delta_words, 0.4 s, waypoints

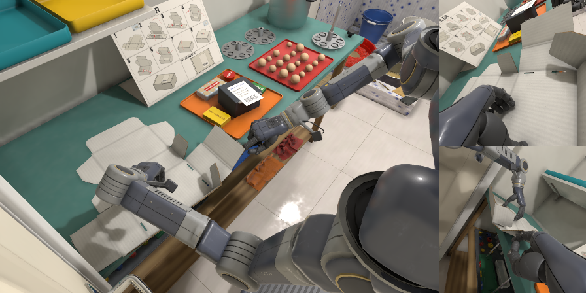R 119 698 567, -35 93 -11, -89 -37 -27, 0, tips 33 78 95, 29 109 121, 5 40 64, -10 37 59, -22 37 54. L -166 706 433, 6 100 1, -9 1 -100, 65, tips 15 -7 125, 21 -86 125, 4 -87 125, -12 -87 122, -28 -89 109. Base. Camera 1544, 1 76 65, 100 -2 0

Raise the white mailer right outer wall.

R left 45 up 31 near 35 cw 4t500500500i500502500m500500500r500500500l500500501 L right 1 down 15 near 4 tipright 1 close 4t500498500i500500500m501504501r500500500l500500500 B500500500
